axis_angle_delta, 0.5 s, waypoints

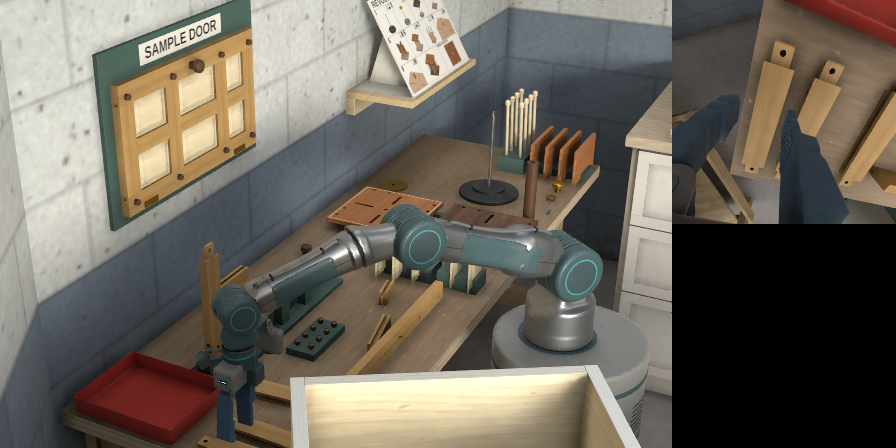R 486 593 74, -1 -2 -100, -1 -100 2, 54. Base. Camera -447 2036 1310, 41 -81 -43, -89 -45 0

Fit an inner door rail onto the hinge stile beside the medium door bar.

position: 0.4 0.2 -6.2; rotation: 0.86 -0.41 -0.31 0.7
base: 0.0 0.0 0.0
